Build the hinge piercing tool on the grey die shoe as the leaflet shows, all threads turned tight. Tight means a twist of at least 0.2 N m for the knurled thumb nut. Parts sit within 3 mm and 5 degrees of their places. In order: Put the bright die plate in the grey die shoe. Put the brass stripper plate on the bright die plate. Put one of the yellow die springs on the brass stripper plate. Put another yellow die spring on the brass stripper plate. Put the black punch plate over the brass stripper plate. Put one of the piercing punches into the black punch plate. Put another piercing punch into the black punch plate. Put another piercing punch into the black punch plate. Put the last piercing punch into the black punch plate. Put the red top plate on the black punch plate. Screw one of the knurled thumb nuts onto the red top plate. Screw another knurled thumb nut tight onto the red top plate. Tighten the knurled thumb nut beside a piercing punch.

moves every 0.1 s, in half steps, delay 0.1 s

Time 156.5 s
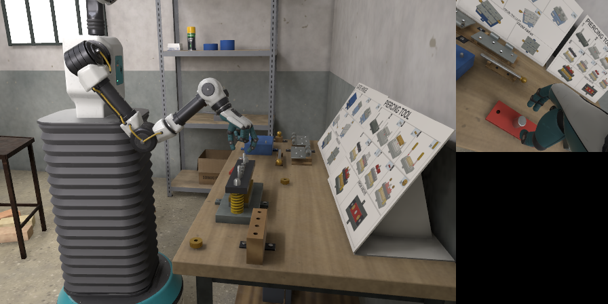C517 R513587545500600500596500471043t515518624i524576626m506576625r490540566l479539560e426582566

Rt500501500i500498500m500498500r500500499
Rt501506499i500496499m500496499r500500497l500500498
R498502500t500503500i500498500m500499500r500500499l500500499
R498514498t500501500i499500500r500500501l500500501
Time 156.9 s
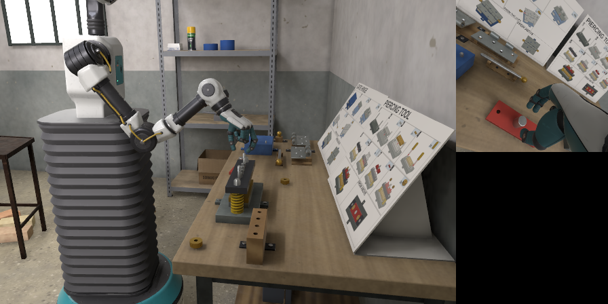C517 R513587545500600500596500471037t515521624i524572625m506573625r490540565l479539559e426582566

R498526498t500498500i500502500l500500501
R498532500500500498500t500498500
R500532502
R498526502
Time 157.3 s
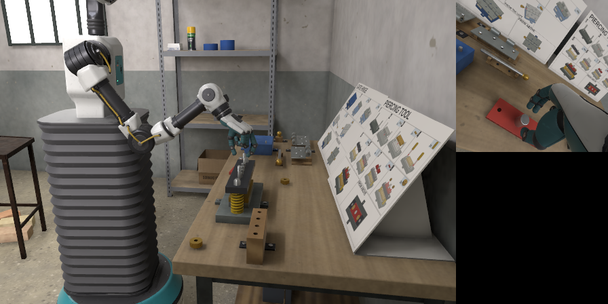C517 R514592544500600500596500471036t515522624i524573625m506572625r490540566l479539560e424584565

R498514502
R498506502
hold
hold
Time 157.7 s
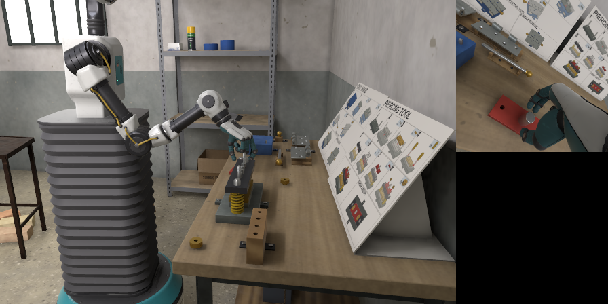C517 R514596544500600500596500471037t515521624i524573625m506572625r490540566l479539560e421585565

hold
Rt500505500i500496500m500495500
hold
Ri500496500m500495500
Rt500504500i500496500m500495500
